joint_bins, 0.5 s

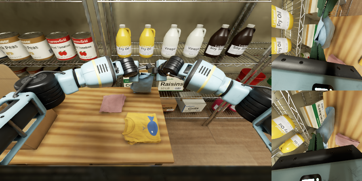R joints 84 30 -76 85 -133 55 145, 658 -111 1054, 70 26 -67, -69 0 -72, 3. L joints 92 12 -90 74 44 -56 -20, 655 -13 1050, 70 -23 -67, -69 1 -72, 2. Torso joints 510. Base. Head 0 44. Camera 105 0 1439, 72 0 -69, 0 -100 0

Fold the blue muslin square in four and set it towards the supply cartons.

123 135 124 146 141 142 136 0 122 134 128 146 141 114 133 0 128 128 128 128 128 128
